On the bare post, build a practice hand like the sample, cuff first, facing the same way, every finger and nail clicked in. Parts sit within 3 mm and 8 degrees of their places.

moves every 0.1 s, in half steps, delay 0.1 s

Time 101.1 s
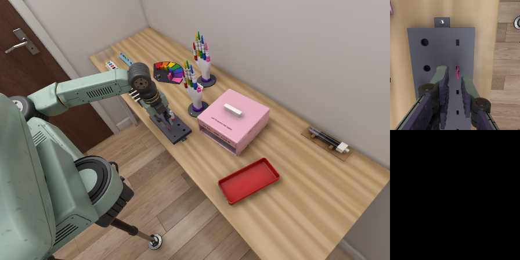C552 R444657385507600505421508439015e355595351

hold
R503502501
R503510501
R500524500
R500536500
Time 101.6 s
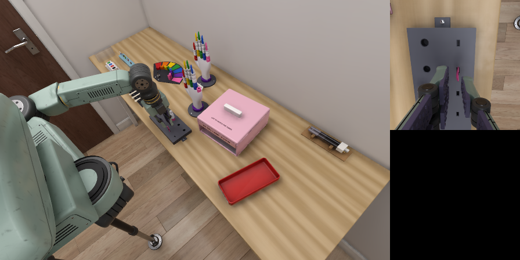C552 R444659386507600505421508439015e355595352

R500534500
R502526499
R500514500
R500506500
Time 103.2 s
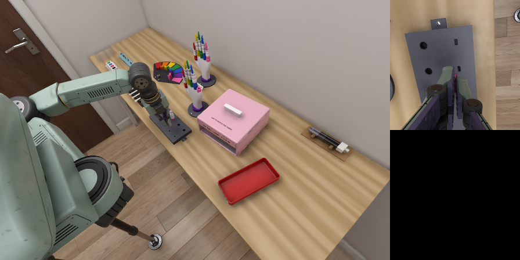C552 R444655386507600504412509453001e355596352

R504444517500592500500
R506472523498600501500e516540535
R508490526500600500500
R508502530500600500500
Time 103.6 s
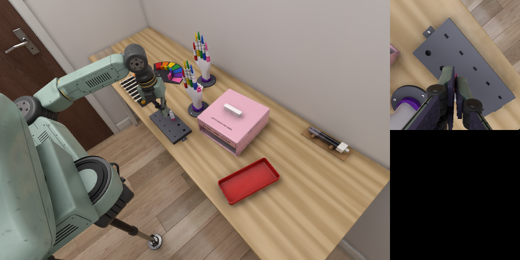C552 R445645390509600498401509515001e357599356

R507502532501600502500e528514532
R506502530501598502500e527494523
R507500529502600499500e523474513
R505500526502600499500e524484515
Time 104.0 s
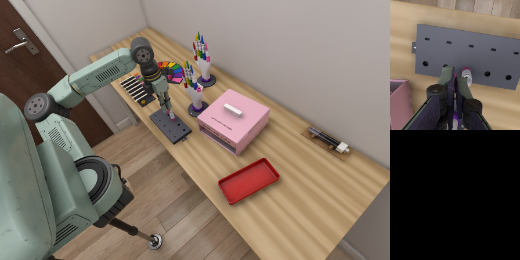C552 R446646396505600493434508575001e363603362

R504500521500598500500e523482513
R503506515500588500500e518486509
R502510511500574500500
R500520507500548500500
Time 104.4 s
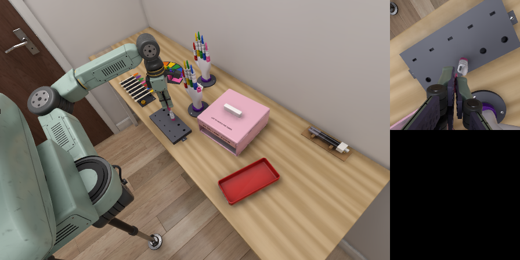C552 R447646400500600491493509599001e367600365

R501526504500526500500
R501518502
hold
hold
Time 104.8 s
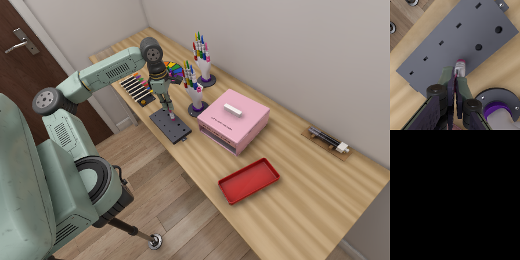C552 R447650401499600491511509599001e368602367

hold
R500502500
R500504500
R500508500
R500510500
R500512500
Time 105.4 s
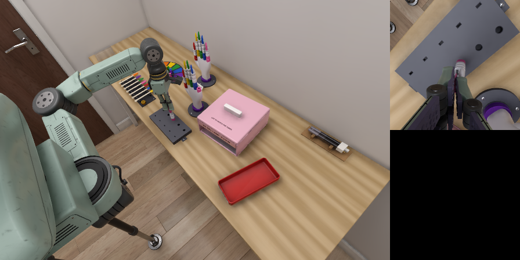C552 R447651401499600491510509599001e368603367

R500512500
R500510500
R500508500
R500506500
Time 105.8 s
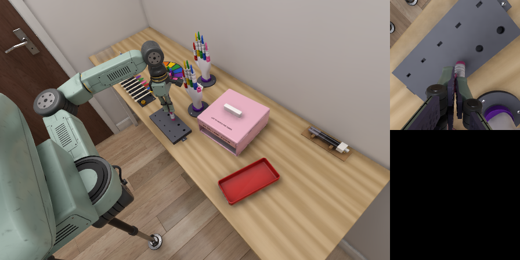C552 R447653401499600491510509599001e368604367

R500508500
R500510500
R500512500
R500518500
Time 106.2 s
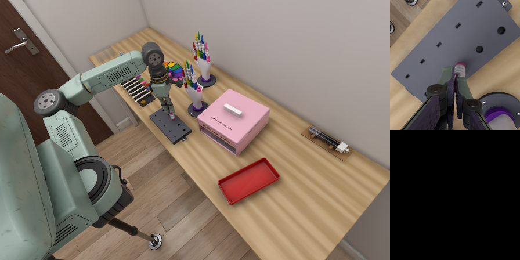C552 R447654401499600492510508599001e368604367

R502522499
R502526499
R502530499
R501502502
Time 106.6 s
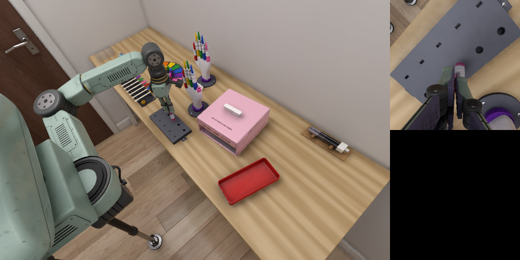C552 R447654401499600492510508599001e368605367

hold
hold
R501502497
hold
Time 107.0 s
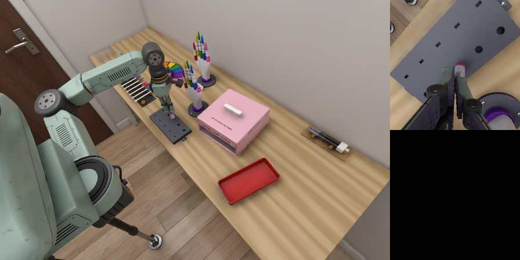C552 R447654401499600492510509599001e368605367

hold
R499500498500500500518
hold
hold
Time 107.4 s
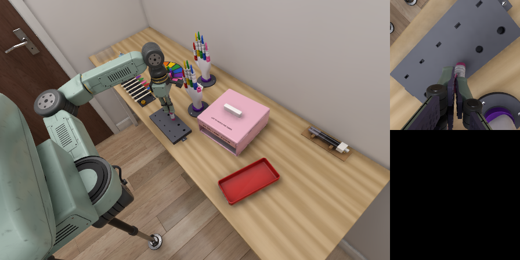C552 R447654401499600492510508599004e368605367

hold
hold
hold
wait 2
R502500503509500499500
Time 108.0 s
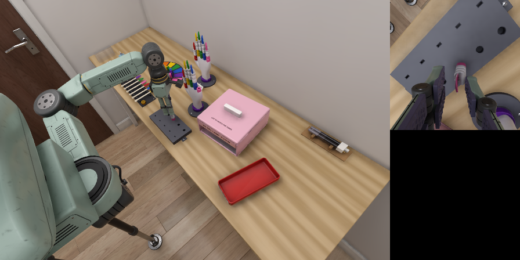C552 R447654401499600492510508599024e367605367

R502504506518500498500
R501510504513494498500
R499518503506488498500
R498532501500482500500
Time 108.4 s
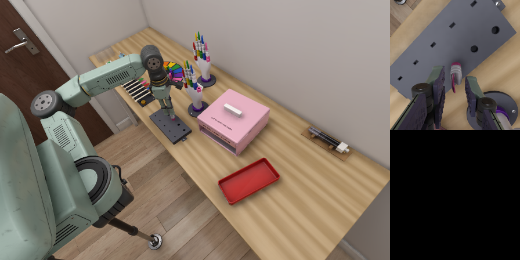C552 R448655402500600500509500600024e366604365

R500542500500480500500
R500538500500486500500
R500524500
R500512500
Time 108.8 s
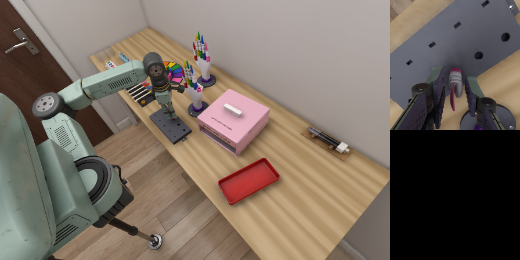C552 R447663402500600500497500600024e365607365

hold
hold
R500500500500500500476
hold
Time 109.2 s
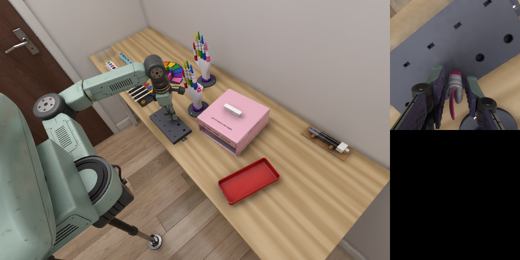C552 R447664402500600500497500600024e365608365

hold
hold
hold
hold
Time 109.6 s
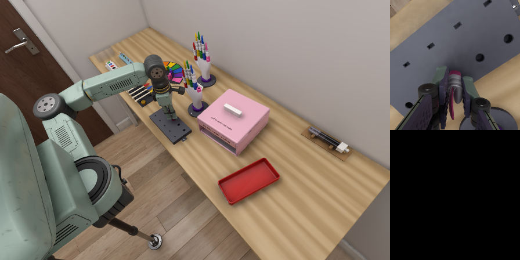C552 R447664402500600500497500600014e365608365

hold
hold
R500486500
R500468500
R500436500
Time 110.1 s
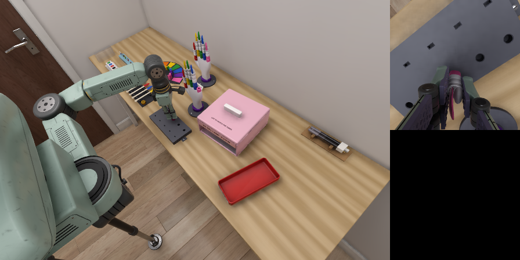C552 R447663402500600500497500600014e365607365

R500412500
R506394498500504500500
R518384498500510500500
R544380497500526500500
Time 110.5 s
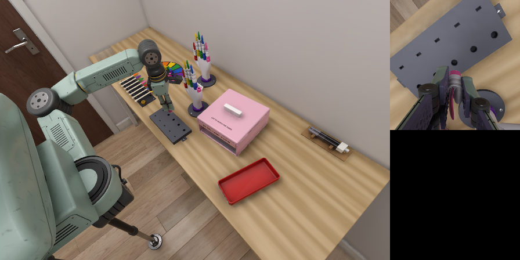C552 R448647402500600500498500600014e366599364

R570382497498542501500
R596384503499562503500
R608388514501574502500
R609406530502574499500
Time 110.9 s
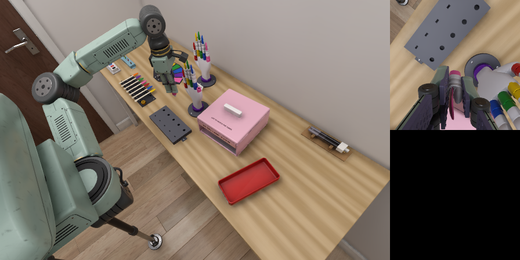C552 R460622402500600500525500597014e381589369

R596438542502566499500
R568484541502550499500
R541528533502532499500
R518560519502516499500
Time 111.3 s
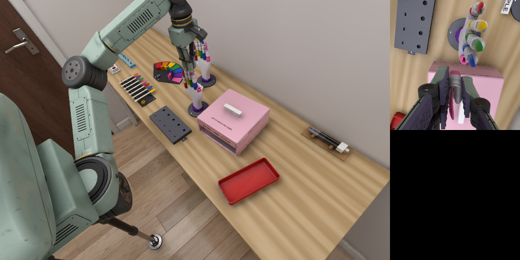C552 R479609408500600500565500576014e404585376

R506570508
R501558502
R500538500
R500518500
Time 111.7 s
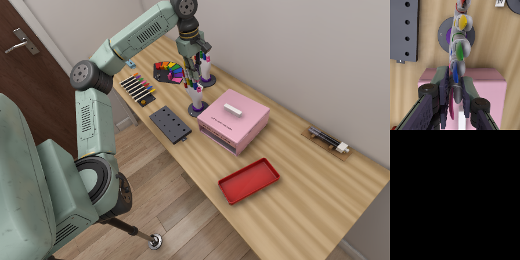C552 R482621411500600500570500571014e403591378

hold
hold
R500500500
R500502500
R498506501
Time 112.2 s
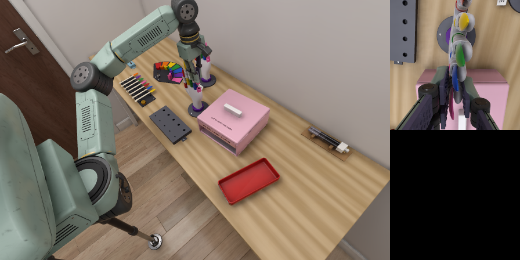C552 R482623411500600500570499571014e402592379

R498510501
R500512500
R500512500
R500512500
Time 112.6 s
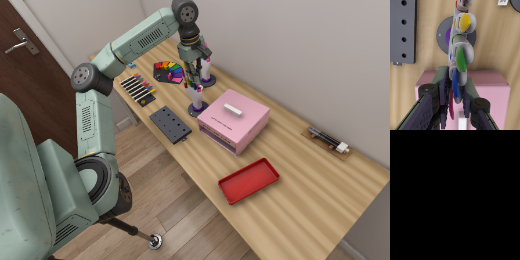C552 R482625411500600500570500571014e402593379

R500512500
R500512500
R500512500
R500512500
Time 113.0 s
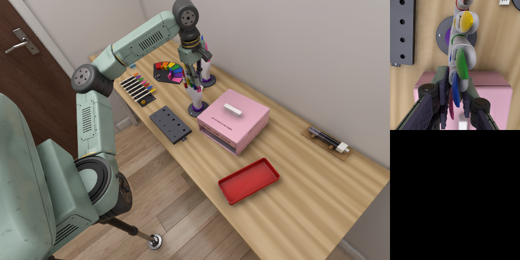C552 R481628411500600500570500571014e401594379

R502512499
R502512499
R500512500
R500514500
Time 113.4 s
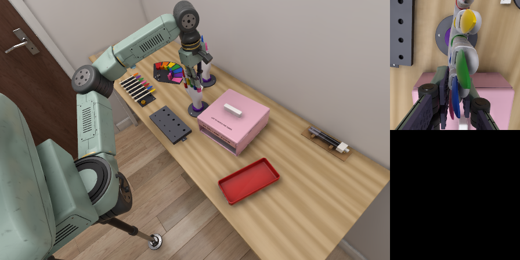C552 R482630411501600500570499571014e401595380

R500520500
R499524503
R499528503e496502501
R499532503498498501500e494502499
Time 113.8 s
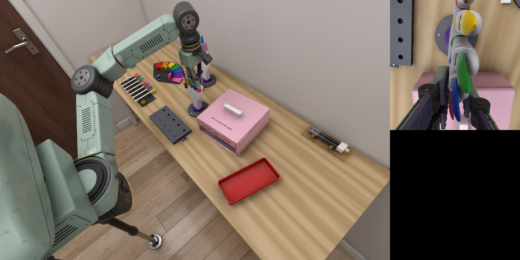C552 R482630410501600501570499571014e401596380

R499536503e496504501
R502504503500500500500
R501504504498500501500
hold
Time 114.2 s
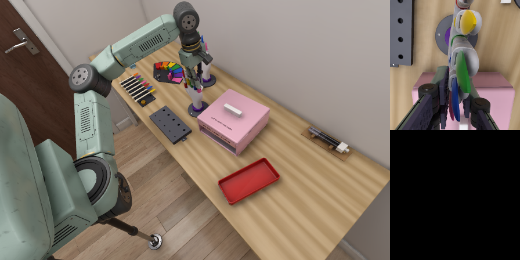C552 R482630410501600501570499571014e400594379

R498504501
hold
hold
hold
R500500500
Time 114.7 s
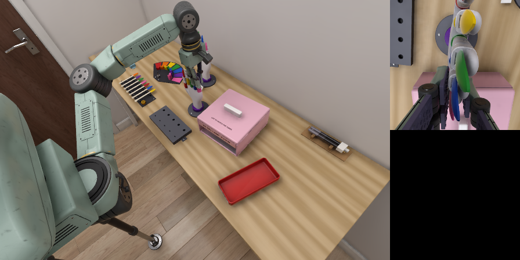C552 R482630411501600500570499571014e401594379

hold
hold
hold
R500500500500500500511
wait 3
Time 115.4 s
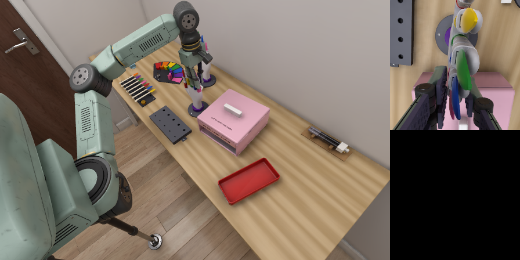C552 R482630411501600500570499571023e401594379

hold
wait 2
R500492500
R498478501501500502535
R500448500
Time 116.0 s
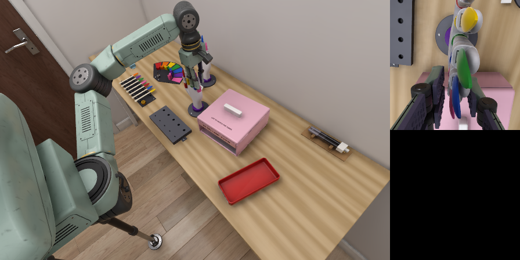C552 R482629411501600500570500571025e401593379

R501414497
R501398480
R502410456
R506440423
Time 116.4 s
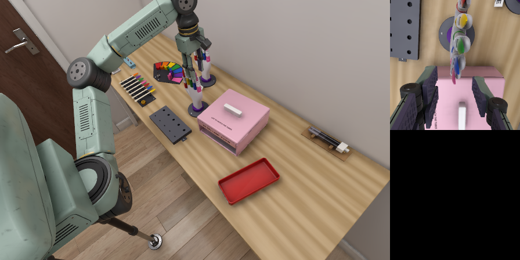C552 R482614409500600501570500571045e404586377

R509466395
R510488378
R510498371
R509502374
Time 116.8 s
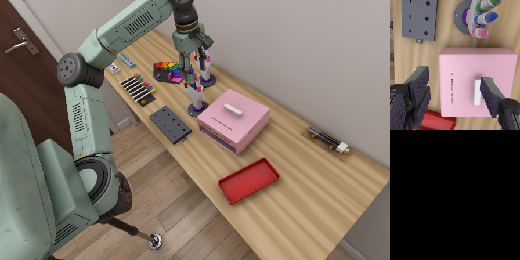C552 R483605390500600501570499571060e402580373

R510502378
R507502399e509502503
R505502432e515514512
R503502464
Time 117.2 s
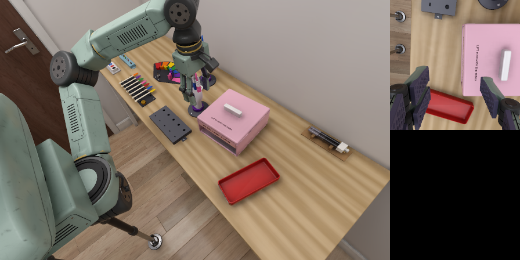C552 R485605366500600502570499571060e401577371

hold
hold
R500502500
hold
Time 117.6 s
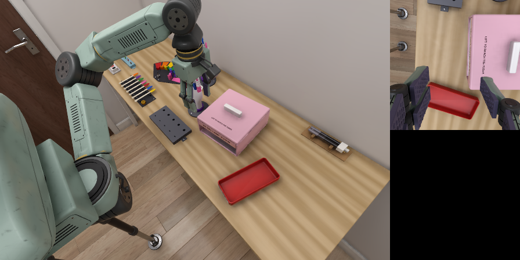C552 R485605361500600501570499571060e403578372

hold
hold
hold
hold
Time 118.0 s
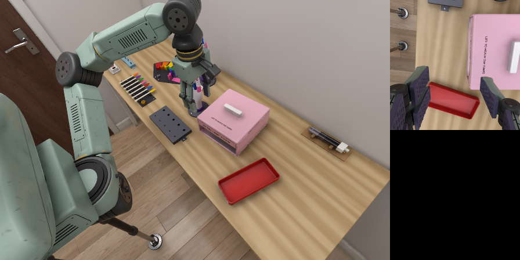C552 R485606361500600501570500571060e403578372

hold
hold
hold
hold
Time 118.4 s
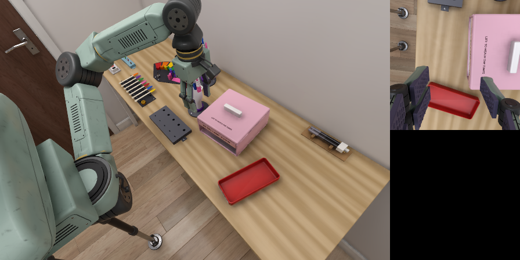C552 R485606361500600501570500571060e403578372

done
